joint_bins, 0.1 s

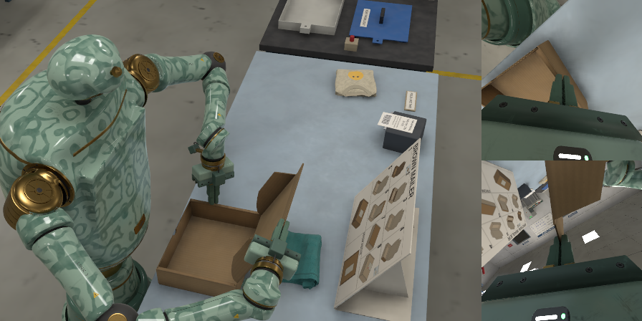R joints 66 32 -68 77 -41 61 90, 535 -12 290, -4 100 1, -95 -4 32, 2. L joints 45 66 -74 141 83 -93 58, 269 217 78, 1 -15 -99, 67 73 -10, 2. Torso joints 357. Base. Camera 775 -978 1366, -25 71 -66, 95 32 -1

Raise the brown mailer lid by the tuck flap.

124 133 131 141 127 121 123 1 130 130 129 130 132 127 129 16 128 128 128 128
